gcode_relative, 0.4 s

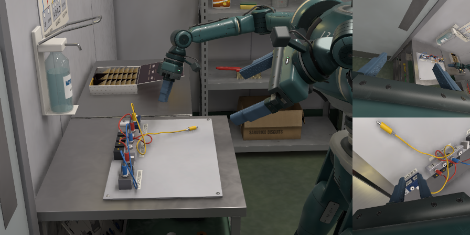R 515 -403 117, 32 26 -91, 28 89 36, 29. L 393 444 446, 73 -44 -53, -28 -89 37, 110. Base. Camera 554 1345 795, -4 -92 -39, -100 6 -3

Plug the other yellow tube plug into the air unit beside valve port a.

T1 G91 G1 X-14.2 Y4.3 Z3.4 A-10.7 B2.5 C34.6 S28.5
